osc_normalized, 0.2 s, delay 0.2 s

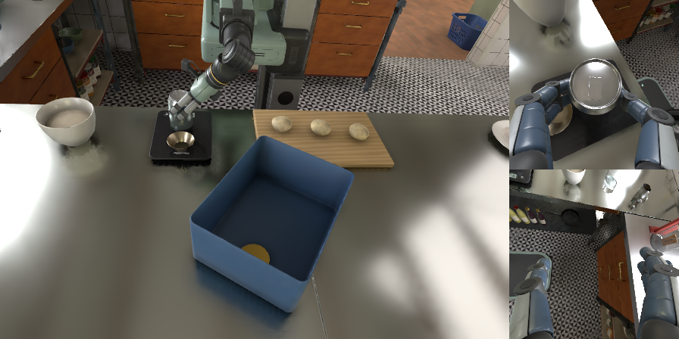R 528 -9 1222, 24 60 -76, 95 1 31, 126, tips 0 -75 146, 12 74 147, -12 74 147. L 196 532 997, 59 -26 -76, -41 -91 0, 59, tips 0 39 145, 12 -37 147, -12 -36 146. Camera 108 1278 1523, -13 -68 -72, -99 9 9

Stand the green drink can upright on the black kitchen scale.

[0.000, 0.000, 0.000, 0.000, 0.000, 0.000, -1.00, 0.000, 0.000, 0.000, 0.000, 0.000, 0.000, 0.000, 0.000, 0.000, 0.000, 0.000, 0.000, 0.000, 0.000, 0.000, 0.07, 0.000, 0.063, 0.006, 0.000, -0.050, 0.006, 0.000, -0.050, 0.006]
